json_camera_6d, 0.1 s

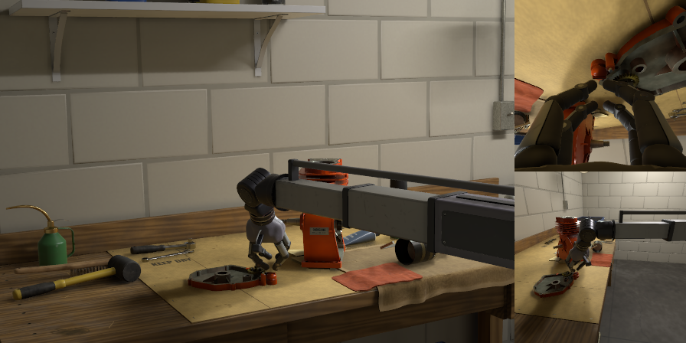R 37 225 1805, 16 77 62, -97 -2 26, 7, tips 18 -12 147, 18 12 147, -18 12 147, -18 -12 147. Camera 531, -2 -99 -14
{"arm": {"position": [0.037, 0.225, 1.805], "rotation": [-0.210, 0.642, -0.737, -0.965, -0.016, 0.261], "gripper": 0.007, "thumb": [0.018, -0.012, 0.147], "index": [0.018, 0.012, 0.147], "middle": [-0.018, 0.012, 0.147], "ring": [-0.018, -0.012, 0.147]}}

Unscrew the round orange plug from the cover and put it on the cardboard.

{"arm": {"position": [0.043, 0.225, 1.803], "rotation": [-0.570, 0.622, -0.537, -0.729, -0.081, 0.680], "gripper": 0.007, "thumb": [0.018, -0.012, 0.146], "index": [0.018, 0.011, 0.146], "middle": [-0.018, 0.011, 0.146], "ring": [-0.018, -0.011, 0.146]}}
